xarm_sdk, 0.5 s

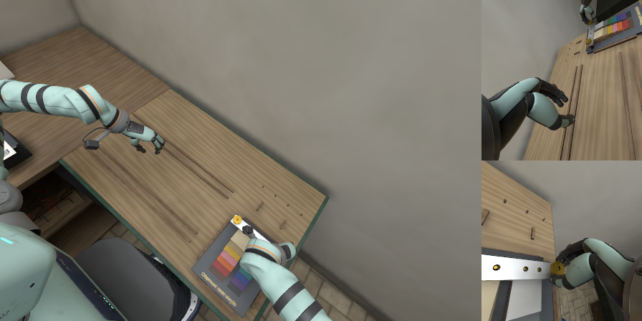R 434 -284 920, 0 1 -100, 80 -60 -1, 23, tips 11 23 104, 20 59 105, 5 57 105. L 403 199 1020, 0 0 -100, -71 71 0, 25, tips 13 -21 104, 20 -58 105, 5 -58 105. Base. Camera 242 -192 1599, 47 24 -85, 61 -79 11
right.set_servo_cartesian([434.0, -284.2, 919.6, -179.6, -0.1, 52.9])
right.set_gripper_position(238)
right.move_thumb(10.9, 22.9, 104.3)
right.move_index(19.7, 59.2, 104.6)
right.move_middle(5.3, 57.1, 105.3)
left.set_servo_cartesian([403.2, 198.9, 1020.2, 180.0, -0.1, -135.2])
left.set_gripper_position(262)
left.move_thumb(12.6, -20.9, 104.1)
left.move_index(19.7, -58.4, 105.2)
left.move_middle(5.4, -58.3, 105.3)
base.move(0.0, 0.0, 0.0)

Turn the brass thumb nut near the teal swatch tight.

right.set_servo_cartesian([434.0, -285.4, 919.0, -179.8, -0.1, 101.5])
right.set_gripper_position(281)
right.move_thumb(12.9, 20.3, 104.3)
right.move_index(19.8, 59.1, 104.7)
right.move_middle(5.3, 61.3, 105.1)
left.set_servo_cartesian([402.0, 198.0, 1020.9, 180.0, -0.1, -135.2])
left.set_gripper_position(263)
left.move_thumb(12.5, -21.0, 104.1)
base.move(0.1, 0.0, 0.0)
